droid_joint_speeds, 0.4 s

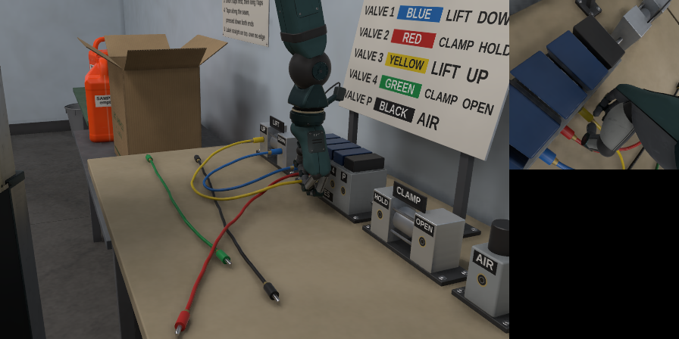R joints -28 82 84 15 92, 465 257 41, -28 53 -80, 35 -72 -60, 8, tips 17 30 105, 18 62 107, 6 44 66. Torso joints 935. Base. Camera 444 -746 406, -7 95 -32, 100 8 1

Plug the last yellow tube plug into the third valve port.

[0.00, 0.00, 0.00, 0.00, 0.00, 0.99, 0.001, 0.011, 0.002, 0.000, -0.010, 0.003, 0.000, 0.001, 0.014, 0.000, 0.000, 0.000, 0.000]
